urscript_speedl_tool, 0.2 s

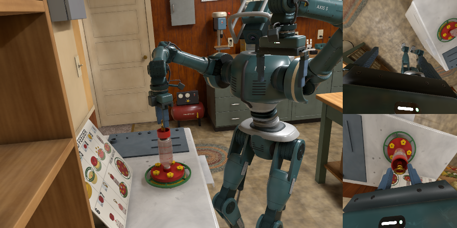R -66 403 1036, 0 100 -1, 50 0 -87, 40. L 291 210 799, 0 100 0, -67 0 74, 110. Base. Camera 653, -3 34 94, 100 8 0

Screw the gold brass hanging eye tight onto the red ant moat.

speedl(in_tool([0.000, 0.003, 0.003, 0.01, 0.02, -2.09]), a=5) # right
rq_move(162) # right
speedl(in_tool([0.000, 0.000, 0.000, 0.00, 0.00, 0.00]), a=5) # left
rq_move(0) # left
set_base([0.000, 0.000, 0.00])
